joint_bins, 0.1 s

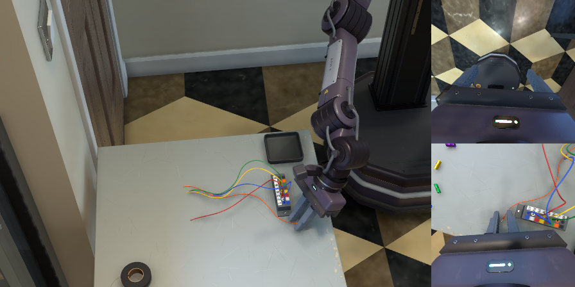R joints 65 30 -28 27 -36 -69 97, 698 -527 775, 17 -47 -87, -94 -35 0, 16. L joints 6 -6 -41 106 -1 -115 42, 373 -40 729, 0 0 -100, 0 -100 0, 110. Torso joints 598. Camera 1498 -744 2027, -64 4 -77, 9 100 -3

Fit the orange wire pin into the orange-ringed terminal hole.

128 128 128 128 128 128 128 31 128 128 128 128 128 128 128 255 128
